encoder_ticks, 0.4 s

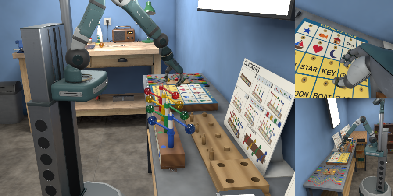R joints -24 20 120 19 35, 483 221 117, -29 25 -92, 94 -8 -32, 44, tips 15 17 124, 24 76 125, 7 77 126. Torso joints 618. Base. Camera 657 -1295 541, -19 93 -32, 98 19 -2
1777,2273,3412,2262,2443,44,15,17,124,24,76,125,7,77,126,618,0,0,2048

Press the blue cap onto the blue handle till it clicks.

1654,2338,3312,2224,2322,44,15,17,125,24,77,125,7,77,125,618,0,0,2048
